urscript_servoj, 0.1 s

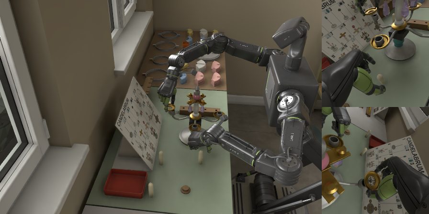R joints 104 11 -103 63 121 -52 -24, 573 62 194, 1 0 -100, 35 94 0, 34, tips 16 13 124, 15 79 126, 6 45 63, -10 43 56, -22 42 51. L joints 50 78 -54 118 96 -51 8, 406 245 107, -17 -29 -94, -86 51 0, 46, tips 15 -5 124, 15 -89 126, 6 -43 74, -10 -41 66, -21 -39 60. Torso joints 331. Base. Camera 418 1376 1106, 12 -81 -57, -99 -14 -2
servoj([1.8109, 0.1852, -1.7979, 1.1070, 2.1062, -0.9067, -0.4197]) # right
rq_move(166) # right
set_thumb([0.016, 0.013, 0.124]) # right
set_index([0.015, 0.079, 0.126]) # right
set_middle([0.006, 0.045, 0.063]) # right
set_ring([-0.010, 0.043, 0.056]) # right
set_little([-0.022, 0.042, 0.051]) # right
servoj([0.8712, 1.3688, -0.9393, 2.0621, 1.6804, -0.8974, 0.1433]) # left
rq_move(134) # left
set_thumb([0.015, -0.005, 0.124]) # left
set_index([0.015, -0.089, 0.126]) # left
set_middle([0.006, -0.043, 0.074]) # left
set_ring([-0.010, -0.041, 0.066]) # left
set_little([-0.021, -0.039, 0.060]) # left
set_torso([0.331])
set_base([0.000, 0.000, 0.0000])

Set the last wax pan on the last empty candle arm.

rq_move(206) # right
set_thumb([0.017, 0.029, 0.122]) # right
set_index([0.016, 0.064, 0.124]) # right
set_middle([0.006, 0.044, 0.064]) # right
set_ring([-0.011, 0.044, 0.055]) # right
set_little([-0.021, 0.042, 0.051]) # right
servoj([0.8709, 1.3669, -0.9397, 2.0611, 1.6783, -0.8971, 0.1442]) # left
rq_move(143) # left
set_thumb([0.015, -0.011, 0.124]) # left
set_index([0.015, -0.083, 0.126]) # left
set_ring([-0.010, -0.040, 0.065]) # left
